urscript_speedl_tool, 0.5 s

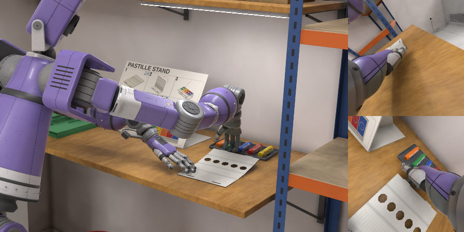R 196 676 1953, -16 94 -30, 30 34 89, 0, tips 64 96 79, 23 82 105, 4 84 111, -13 78 106. L -7 736 1873, 15 98 -10, -82 17 55, 30, tips 56 -104 74, 27 -144 97, 6 -155 100, -17 -143 97. Base. Camera 1561, 1 27 96, 100 -2 0

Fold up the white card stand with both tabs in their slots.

speedl(in_tool([0.016, 0.000, 0.003, -0.08, 0.51, 0.43]), a=5) # right
rq_move(255) # right
set_thumb([0.000, 0.000, 0.000]) # right
set_index([-0.001, -0.002, -0.001]) # right
set_middle([0.000, 0.000, 0.000]) # right
set_ring([0.000, 0.000, 0.000]) # right
speedl(in_tool([0.000, 0.000, 0.000, 0.00, 0.00, 0.00]), a=5) # left
rq_move(215) # left
set_thumb([0.000, 0.000, 0.000]) # left
set_index([0.000, 0.000, 0.000]) # left
set_middle([-0.003, 0.005, 0.004]) # left
set_ring([-0.002, -0.001, 0.000]) # left
set_base([0.000, 0.000, 0.000])
